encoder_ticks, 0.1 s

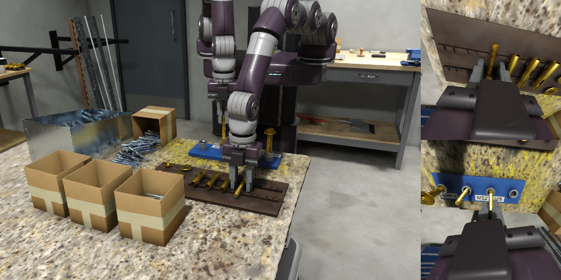R joints -27 34 9 124 -1 13 12, 348 -46 136, 1 0 -100, 27 -96 0, 10. L joints -13 73 -3 75 0 34 14, 543 76 27, 0 0 -100, 1 -100 0, 32. Torso joints 896. Base. Camera 1328 311 509, -85 -35 -39, -37 93 -2
1744,2431,2149,3460,2039,2195,2182,10,1898,2882,2014,2906,2046,2440,2205,32,896,0,0,2048

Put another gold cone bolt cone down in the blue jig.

1744,2453,2160,3449,2037,2172,2182,0,1898,2881,2015,2908,2046,2435,2205,32,896,0,0,2048
